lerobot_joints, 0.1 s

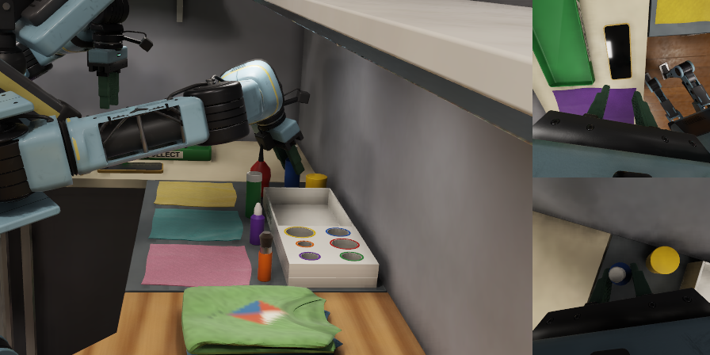R joints 140 15 -100 66 79 -69 53, 748 -90 834, 51 1 -86, 3 -100 1, 33. L joints 137 46 -64 113 109 -116 28, 453 222 940, 0 0 -100, -71 -71 0, 40. Torso joints 217. Base. Camera -166 -1295 1239, 55 79 -28, 83 -56 5
{"right_j1.pos": 139.9, "right_j2.pos": 14.6, "right_j3.pos": -99.9, "right_j4.pos": 65.6, "right_j5.pos": 78.8, "right_j6.pos": -69.1, "right_j7.pos": 52.8, "right_grip.pos": 30, "left_j1.pos": 136.8, "left_j2.pos": 45.9, "left_j3.pos": -64.5, "left_j4.pos": 112.6, "left_j5.pos": 109.0, "left_j6.pos": -116.3, "left_j7.pos": 27.6, "left_grip.pos": 37, "t1.pos": 217.0, "forward.pos": 0.0, "left.pos": 0.0, "turn_left.pos": 0.0}

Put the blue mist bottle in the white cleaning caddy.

{"right_j1.pos": 142.5, "right_j2.pos": 18.6, "right_j3.pos": -98.9, "right_j4.pos": 71.9, "right_j5.pos": 79.0, "right_j6.pos": -72.0, "right_j7.pos": 55.3, "right_grip.pos": 1, "left_j1.pos": 136.8, "left_j2.pos": 45.9, "left_j3.pos": -64.5, "left_j4.pos": 112.7, "left_j5.pos": 109.0, "left_j6.pos": -116.3, "left_j7.pos": 27.7, "left_grip.pos": 37, "t1.pos": 217.1, "forward.pos": -0.1, "left.pos": 0.0, "turn_left.pos": 0.0}
